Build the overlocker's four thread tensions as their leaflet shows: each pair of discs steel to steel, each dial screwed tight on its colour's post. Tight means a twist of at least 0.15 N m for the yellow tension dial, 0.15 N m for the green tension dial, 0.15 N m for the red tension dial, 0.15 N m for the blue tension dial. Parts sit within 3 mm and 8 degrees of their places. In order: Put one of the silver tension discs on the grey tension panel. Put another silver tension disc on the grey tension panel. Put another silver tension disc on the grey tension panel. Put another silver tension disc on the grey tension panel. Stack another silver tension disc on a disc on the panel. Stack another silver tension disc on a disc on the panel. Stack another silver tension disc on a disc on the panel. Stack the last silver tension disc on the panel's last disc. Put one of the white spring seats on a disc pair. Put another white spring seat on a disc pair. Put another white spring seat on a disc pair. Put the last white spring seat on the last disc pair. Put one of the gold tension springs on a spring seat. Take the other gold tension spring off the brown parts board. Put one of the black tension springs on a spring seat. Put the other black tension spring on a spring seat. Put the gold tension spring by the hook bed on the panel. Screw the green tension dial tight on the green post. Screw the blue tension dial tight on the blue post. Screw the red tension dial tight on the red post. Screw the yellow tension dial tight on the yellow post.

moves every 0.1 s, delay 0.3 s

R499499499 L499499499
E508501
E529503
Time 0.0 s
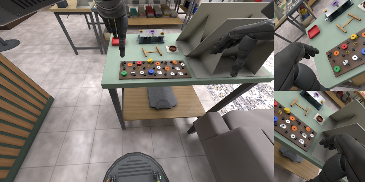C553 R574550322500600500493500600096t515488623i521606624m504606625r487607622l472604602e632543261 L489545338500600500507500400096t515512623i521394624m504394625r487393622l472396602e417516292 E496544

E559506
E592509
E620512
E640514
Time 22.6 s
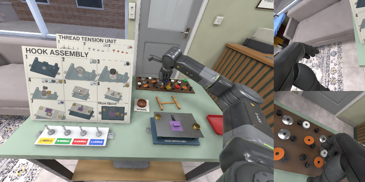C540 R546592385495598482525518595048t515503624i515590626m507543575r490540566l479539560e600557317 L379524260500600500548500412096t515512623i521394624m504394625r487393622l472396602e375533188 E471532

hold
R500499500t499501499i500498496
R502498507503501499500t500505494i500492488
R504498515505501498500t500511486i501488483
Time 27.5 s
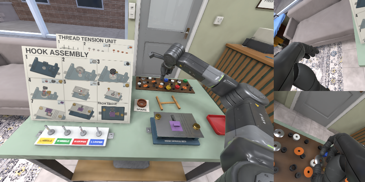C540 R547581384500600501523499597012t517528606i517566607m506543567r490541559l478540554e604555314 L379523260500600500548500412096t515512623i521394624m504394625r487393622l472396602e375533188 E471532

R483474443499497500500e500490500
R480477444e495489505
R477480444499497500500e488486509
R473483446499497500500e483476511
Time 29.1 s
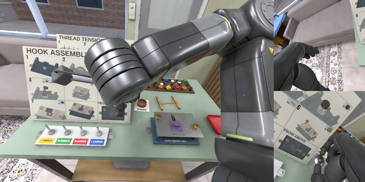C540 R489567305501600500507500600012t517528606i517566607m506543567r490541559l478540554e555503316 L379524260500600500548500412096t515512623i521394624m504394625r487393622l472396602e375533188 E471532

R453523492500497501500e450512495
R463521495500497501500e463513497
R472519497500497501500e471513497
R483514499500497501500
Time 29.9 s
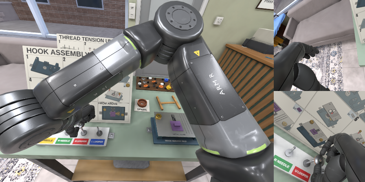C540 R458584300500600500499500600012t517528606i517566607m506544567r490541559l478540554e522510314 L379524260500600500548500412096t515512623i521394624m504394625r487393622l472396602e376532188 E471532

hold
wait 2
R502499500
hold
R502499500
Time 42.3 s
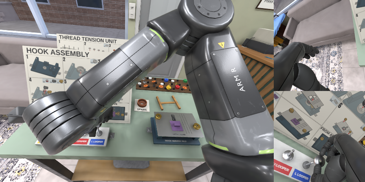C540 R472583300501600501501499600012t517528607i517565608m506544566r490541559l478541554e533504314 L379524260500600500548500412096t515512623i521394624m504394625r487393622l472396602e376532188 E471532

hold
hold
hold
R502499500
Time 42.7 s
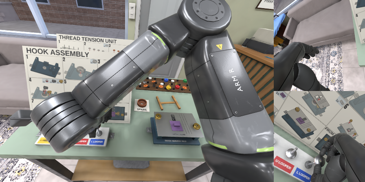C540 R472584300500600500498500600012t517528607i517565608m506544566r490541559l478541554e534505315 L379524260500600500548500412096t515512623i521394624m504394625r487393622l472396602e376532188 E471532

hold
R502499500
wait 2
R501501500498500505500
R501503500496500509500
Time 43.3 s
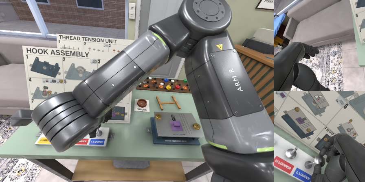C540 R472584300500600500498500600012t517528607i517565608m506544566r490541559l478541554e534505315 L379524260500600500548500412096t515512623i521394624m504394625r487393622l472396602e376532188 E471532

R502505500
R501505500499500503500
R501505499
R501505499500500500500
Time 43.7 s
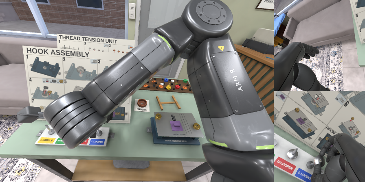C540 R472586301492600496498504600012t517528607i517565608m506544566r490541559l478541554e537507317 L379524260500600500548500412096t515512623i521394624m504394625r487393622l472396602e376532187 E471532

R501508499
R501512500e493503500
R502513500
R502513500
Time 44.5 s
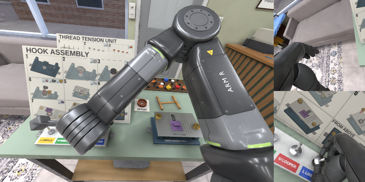C540 R472594300492600496498504600012t517528607i517565608m506544566r490541559l478541554e534510318 L379523260500600500548500412096t515512623i521394624m504394625r487393622l472396602e376532188 E471532

R501501500
hold
hold
Rt500501499i500498500
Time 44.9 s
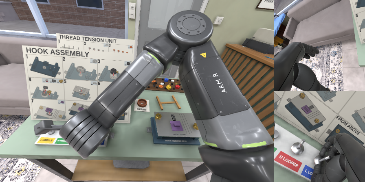C540 R472597300492600496498504600012t517528607i517565608m506544566r490541559l478541554e532512319 L379523260500600500548500412096t515512623i521394624m504394625r487393622l472396602e376532187 E471532

R501498500t499500500i500499500
Rt500499500i500501500
R502497499t500498500i500502500
R502492499t500497500i500503500
R502486500t499495500i499505500m500500502r500500501l500499501
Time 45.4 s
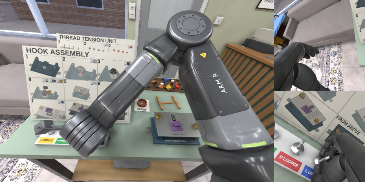C540 R472597300492600496498504600012t517528607i517565608m506544566r490541559l478541554e532512319 L379523260500600500548500412096t515512623i521394624m504394625r487393622l472396602e376532188 E471532

R505477501i499505500m500499504r500500502
R510468502500499500500t500498500m500499505l500500502
R521460505500496500500m500499505r500500502l500500502
R532455508501494499500m500500504r500500502e555483494
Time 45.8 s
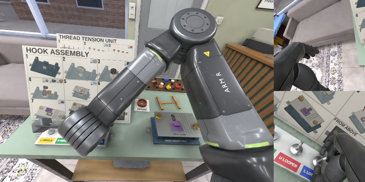C540 R472593300492600496498504600018t516523607i517569608m506544567r490541560l478541554e536509318 L379523260500600500548500412096t515512623i521394624m504394625r487393622l472396602e376532187 E471532

R540454512501494499500r500500502l500500502e566488492
R544456515501494499500r500500502e571497491
R547460518501494499500r500500502l500500502
R548463522501494499500r500500502
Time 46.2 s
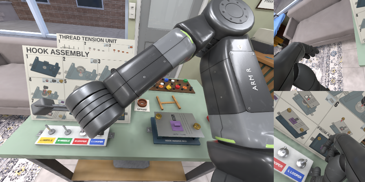C540 R480578303492600496493503600020t517522607i517572608m506543573r490541562l478540556e551504317 L379523260500600500548500412096t515512623i521394624m504394625r487393622l472396602e376532187 E471532

R549470529501493499500
R548477536501493499500r500499501l501499501e562537486
R545488543501494499500r500499501e552540486
R540499548501494498500e540540489
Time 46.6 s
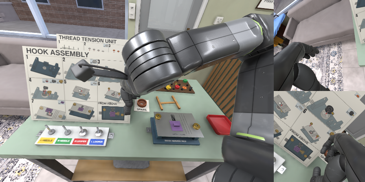C540 R499561311493600497484502599020t517522607i517572608m506543574r490541564l478540558e582508313 L379524260500600500548500412096t515512623i521394624m504394625r487393622l472396602e375532188 E471532

R532509553501494498500
R524517557501494499500
R516524558501494499500
R511527557502493499500
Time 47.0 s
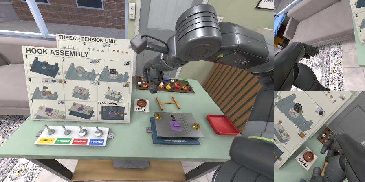C540 R520556331495600497474502596020t517522607i517572608m506543574r490540566l479539559e607529307 L379524260500600500548500412096t515512623i521394624m504394625r487393622l472396602e375532187 E471532

R506530557502493499500
R501532557502494499500e491504510
R497533556502494499500e485499514
R495532554502494499500
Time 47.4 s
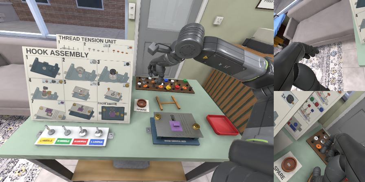C540 R526565353496600497466502594020t517522607i517572608m506544574r490540566l479539559e610536306 L379524260500600500548500412096t515512623i521394624m504394625r487393622l472396602e375532187 E471532

R493531551502494499500
R492531547502493500500
R491526540502493500500
R492521530502494500500
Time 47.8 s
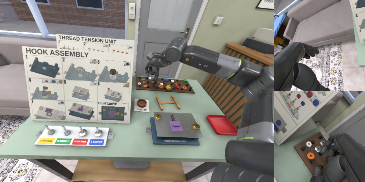C540 R527579377498600498457501590020t517522607i517572608m506544574r490540566l479539559e604537312 L379524260500600500548500412096t515512623i521394624m504394625r487393622l472396602e375532187 E471532

R493517518502494500500
R495513508501495500500
R497507502501497500500
hold
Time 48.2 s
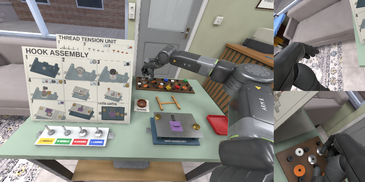C540 R524592395500600499448501585020t517522607i517572608m506544574r490540566l479539559e593540320 L379524260500600500548500412096t515512623i521394624m504394625r487393622l472396602e375532187 E471532

hold
hold
hold
hold
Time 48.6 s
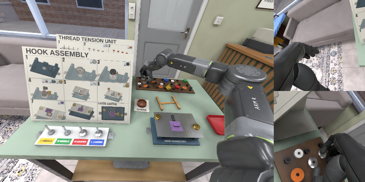C540 R523595397500600500445500583020t517522607i517572608m506544574r490540566l479539559e592541321 L379524260500600500548500412096t515512623i521394624m504394625r487393622l472396602e375532187 E471532

R499499498
hold
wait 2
R500505499
R500511498
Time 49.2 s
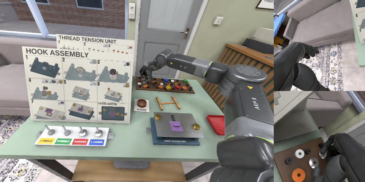C540 R523595396500600500445500583020t517522607i517572608m506544574r490540566l479539559e592541321 L379524260500600500548500412096t515512623i521394624m504394625r487393622l472396602e375532187 E471532

R501512498e499500501
R501510499
R500506499
R500504498
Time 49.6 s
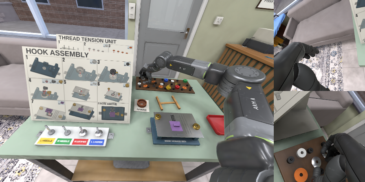C540 R523599396500600500445500583020t517522607i517572608m506544574r490540566l479539559e592541321 L379524260500600500548500412096t515512623i521394624m504394625r487393622l472396602e375532187 E471532

R501501499
R501501499500500499500
Ri500499500
Ri500499500
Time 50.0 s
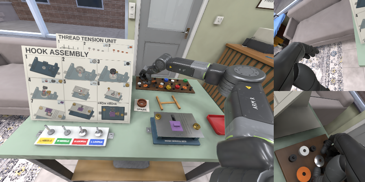C540 R523600396499600500445500583020t517522607i517572608m506544574r490540566l479539559e592541321 L379523260500600500548500412096t515512623i521394624m504394625r487393622l472396602e375532187 E471532

Rt500503500i500497500
Rt501505499i501495500
hold
Ri500495501
Ri500496500
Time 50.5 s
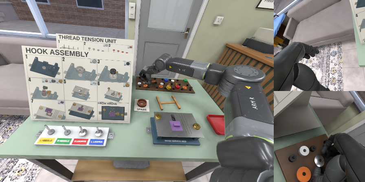C540 R523600396500600500445500583020t517523607i517572607m506544574r490540566l479539559e592541321 L379523260500600500548500412096t515512623i521394624m504394625r487393622l472396602e375532187 E471532

Rt500501500i500495500
Rt500502500i501495500
Rt499499500i500499500
Rt500502499i501498499m500500499r500500499l500500499
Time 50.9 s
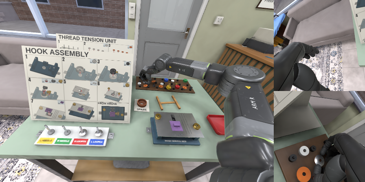C540 R523600396500600500445500583013t518527606i517566608m506543574r490540566l479539559e592541321 L379523260500600500548500412096t515512623i521394624m504394625r487393622l472396602e375532187 E471532

Rm500500497r500500497l500500497
R501499499i500497499
R500496499m500500497r500500497
R500490498m500500497r500500497l501501498
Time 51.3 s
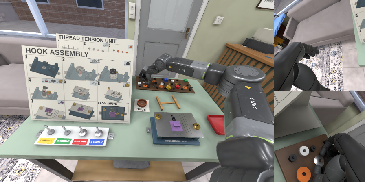C540 R523601396500600500445500583012t517527606i518566607m506544573r490540565l479539559e592541321 L379523260500600500548500412096t515512623i521394624m504394625r487393622l472396602e375532187 E471532

R501481494i501496499m500500497l501501498
R502474487i500497499m500500497r500501498l500501498
R504469476
R505467465
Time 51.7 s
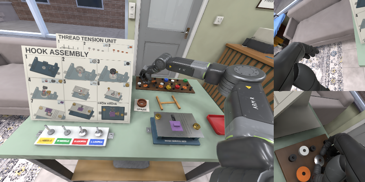C540 R523598395501600500445501583012t518528606i517566608m506544569r490540561l479540555e593540320 L379523260500600500548500412096t515512623i521394624m504394625r487393622l472396602e375532187 E471532

R506464455m500500501l500500501
R505463449
R505463447
R504464445e519498482
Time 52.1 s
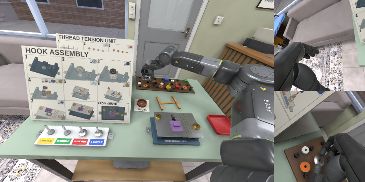C540 R525585384500600500445500583012t518528606i517566608m506544567r490541560l478541554e602538314 L379523260500600500548500412096t515512623i521394624m504394625r487393622l472396602e375532187 E471532

R501465444i501496499m500500499l501500500e514495485
R498467443t499502499l501500499
R494469442
R490472441m500500499r500501499l500500499
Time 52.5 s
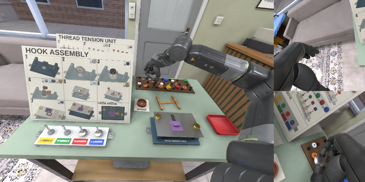C540 R526572364500600501445499583012t518528606i517566608m506544568r490541560l478541555e609538308 L379523260500600500548500412096t515512623i521394624m504394625r487393622l472396602e375532187 E471532

R482476442
R474481445e484470506
R464489449e473462510
R455497454e463458514
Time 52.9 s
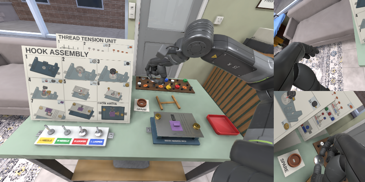C540 R524559340500600501445499583012t517528606i518566608m506544567r490541560l479541554e611535304 L379523260500600500548500412096t515512623i521394624m504394625r487393622l472396602e375532187 E471532

R449506462e451458516
R445511470e442460515
R443517476e435467514
R442520480e431475512
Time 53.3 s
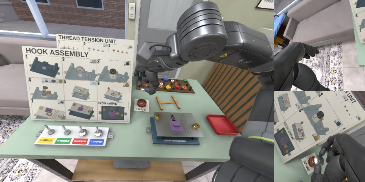C540 R509554319501600501445500583012t517528606i518566608m506544567r490542559l479541554e600520309 L379523260500600500548500412096t515512623i521394624m504394625r487393622l472396602e375532188 E471532

R442523484e429484510
R443524487e430491506
R443525489e432498503
R445526491e433505500
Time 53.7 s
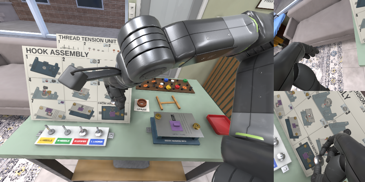C540 R482562307501600500445501583012t517528606i518566608m506544567r490542559l479541554e565504315 L379524260500600500548500412096t515512623i521394624m504394625r487393622l472396602e376532187 E471532

R449526492e442509499
R455524494
R464521496
R473517497
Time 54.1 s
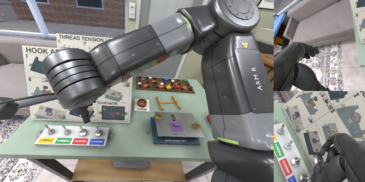C540 R458574302502600500445501583012t517528606i518566608m506544567r490542559l479541554e537505316 L379523260500600500548500412096t515512623i521394624m504394625r487393622l472396602e376532187 E471532

R484513498
R493509499t500501499
R499504500i500497498
Rm500500501r500499501
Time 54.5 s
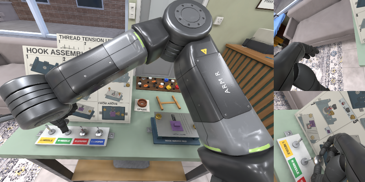C540 R444582300501600500445501583012t517528606i518566608m506544567r490542559l479541554e526509315 L379524260500600500548500412096t515512623i521394624m504394625r487393622l472396602e376532188 E471532

Rl500500501
hold
R501499500
hold
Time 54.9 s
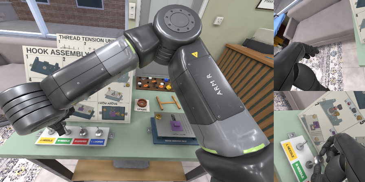C540 R442585300501600500445500583012t517528606i517566608m506544567r490541560l479541554e523511314 L379523260500600500548500412096t515512623i521394624m504394625r487393622l472396602e376532188 E471532

R502499500
R502499501
hold
R502499500
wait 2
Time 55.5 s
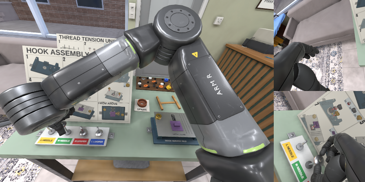C540 R442585300501600500445500583012t517528606i517566608m506544568r490541560l478541555e523511315 L379524260500600500548500412096t515512623i521394624m504394625r487393622l472396602e376532188 E471532

R502499499500500501500
R502500499
R502502499
R502504499
R501504500
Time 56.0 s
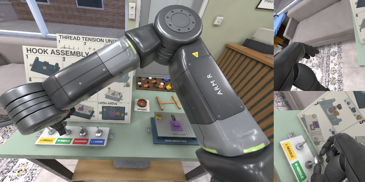C540 R442585300500600500445500583012t517528606i517566608m506544568r490541560l478541555e523511315 L379524260500600500548500412096t515512623i521394624m504394625r487393622l472396602e376532188 E471532

R501505500
R501508500
R501512499
R502513500
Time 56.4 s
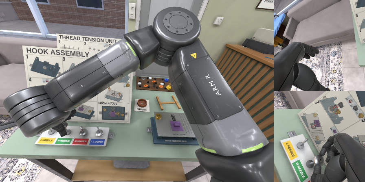C540 R442587300500600500445500583012t517528606i517566608m506544568r490541560l478541555e523512315 L379524260500600500548500412096t515512623i521394624m504394625r487393622l472396602e376532188 E471532

R502513500
R501513499
R501512499
R501508500
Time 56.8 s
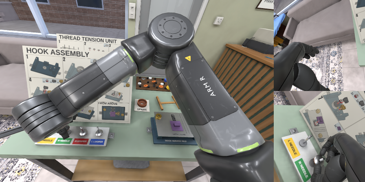C540 R442592300500600500445500583012t517528606i517566608m506544568r490541560l478541555e521514316 L379524260500600500548500412096t515512623i521394624m504394625r487393622l472396602e376532188 E471532

R501504500
R501501499
R501500499
hold
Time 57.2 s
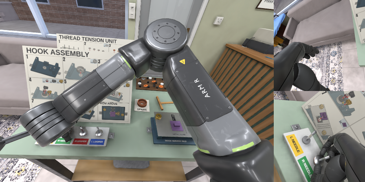C540 R442597300500600500445500583012t517528606i517566608m506544568r490541560l478541555e520517317 L379524260500600500548500412096t515512623i521394624m504394625r487393622l472396602e376532188 E471532

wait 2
R501498500t500501500i500499500
R501497500t500499500i500501500
R501496499t500498500i500502500
R501492499t500497500i500503500
R502486499t500497500i500503500
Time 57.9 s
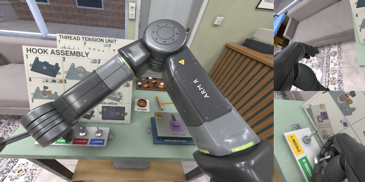C540 R442597300500600500445500583012t517528606i517566608m506544568r490541560l478541555e520517317 L379524260500600500548500412096t515512623i521394624m504394625r487393622l472396602e376532187 E471532

R506477500t499496500i499504500e509484495
R513469500e516480495
R527465500501501500500m500500502r500500502l500500501
R541464501500503500500m500500504r500499503l500500502
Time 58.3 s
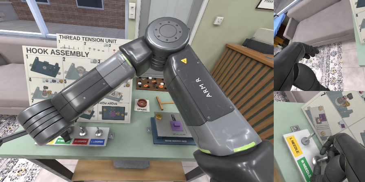C540 R443593300500600500445500583017t517524606i517569608m506544568r490541560l478541555e522513316 L379524260500600500548500412096t515512623i521394624m504394625r487393622l472396602e376532187 E471532

R550464503500503500500m500500505r500499504
R555465505500503500500m500500504l500500502
R557467507500503499500r500500502
R558469510500503499500m500500502r500500502l501499503e567495496
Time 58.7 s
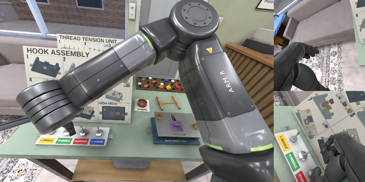C540 R455579301499600500447499585021t516522606i517572608m506543570r491540562l478540556e539505316 L379524260500600500548500412096t515512623i521394624m504394625r487393622l472396602e376532188 E471532

R558473514500503499500m500500501e568503493
R559476517e571512492
R559479521499502499500e570522491
R558481524499503499500e566529488
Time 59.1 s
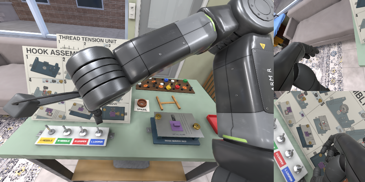C540 R479565304499600501450499587021t516522606i517572608m506543574r491540565l479540559e567503314 L379524260500600500548500412096t515512623i521394624m504394625r487393622l472396602e376532188 E471532

R557486529500503499500e561536486
R555490534500503499500e554545488
R552495539500503500500e544549489
R549500545500503499500e536544487
